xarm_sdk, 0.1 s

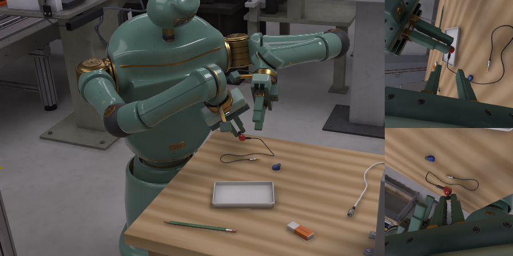R 587 48 116, -27 47 -84, -14 -88 -44, 10. L 578 110 122, 70 -49 -52, -41 32 -85, 30. Camera 1828 -474 813, -85 27 -45, 34 94 -7
right.set_servo_cartesian([586.5, 48.4, 116.1, -152.2, 17.9, 0.3])
right.set_gripper_position(74)
left.set_servo_cartesian([578.4, 109.7, 121.6, -121.3, 1.0, -125.7])
left.set_gripper_position(234)

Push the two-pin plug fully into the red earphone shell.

right.set_servo_cartesian([601.6, 40.1, 109.1, -154.7, 11.5, 2.9])
right.set_gripper_position(0)
left.set_servo_cartesian([568.4, 133.5, 133.5, -121.4, 0.9, -125.8])
